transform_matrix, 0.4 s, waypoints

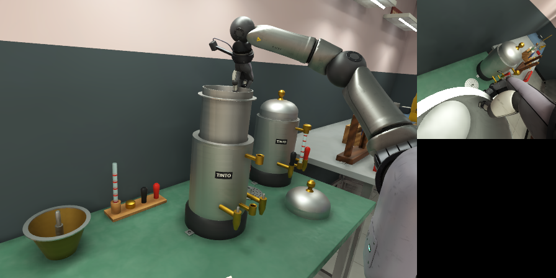R 522 -335 416, 11 25 -96, -12 -96 -27, 0, tips 11 37 102, 18 45 103, 5 48 104, -9 37 46. Base. Camera 210 462 525, 43 -86 -29, -88 -46 7
matrix: 0.986 -0.122 0.112 0.522 -0.147 -0.956 0.252 -0.335 0.076 -0.265 -0.961 0.416; gripper: 0.000; thumb: 0.011 0.037 0.102; index: 0.018 0.045 0.103; middle: 0.005 0.048 0.104; ring: -0.009 0.037 0.046
base: 0.000 0.000 0.000

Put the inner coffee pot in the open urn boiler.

matrix: 0.984 -0.114 0.140 0.522 -0.151 -0.943 0.297 -0.335 0.098 -0.313 -0.945 0.356; thumb: 0.020 0.076 0.071; index: 0.016 0.029 0.095; middle: 0.003 0.025 0.089; ring: -0.009 0.036 0.047
base: 0.000 0.000 0.001
